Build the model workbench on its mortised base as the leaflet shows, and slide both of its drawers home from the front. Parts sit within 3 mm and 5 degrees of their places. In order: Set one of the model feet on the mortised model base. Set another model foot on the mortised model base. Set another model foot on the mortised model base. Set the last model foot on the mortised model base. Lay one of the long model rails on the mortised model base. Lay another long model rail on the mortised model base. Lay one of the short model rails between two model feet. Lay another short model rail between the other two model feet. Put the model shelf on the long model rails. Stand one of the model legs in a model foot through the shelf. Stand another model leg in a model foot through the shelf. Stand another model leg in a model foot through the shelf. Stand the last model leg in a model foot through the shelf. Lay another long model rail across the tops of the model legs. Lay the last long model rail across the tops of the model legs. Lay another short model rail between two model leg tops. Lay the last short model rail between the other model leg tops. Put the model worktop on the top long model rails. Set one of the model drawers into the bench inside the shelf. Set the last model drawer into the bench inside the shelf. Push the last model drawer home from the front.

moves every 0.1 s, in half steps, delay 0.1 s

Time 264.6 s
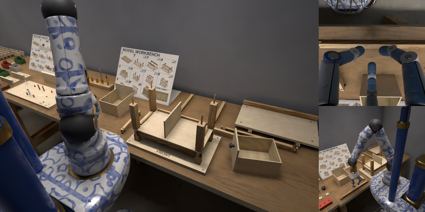C535 R407657447501600499449501586032t500476647i521512647m479512647e425525411

hold
hold
hold
R500520500
R500540500
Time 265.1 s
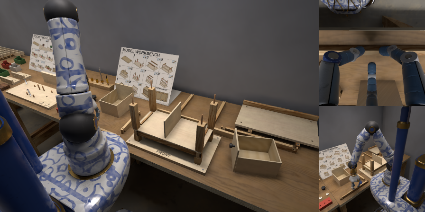C535 R406660447500600500449500586032t500476647i521512647m479512647e424527414

R502542504
R503532507
R502518504
hold
hold
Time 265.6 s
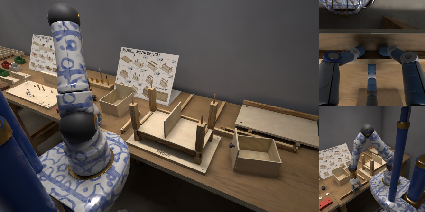C535 R407669448500600500449501586032t500476647i521512647m479512647e422531420

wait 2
Rm506497501
Rm506496501
Rm507496500
Rm509495498
Rm510494497
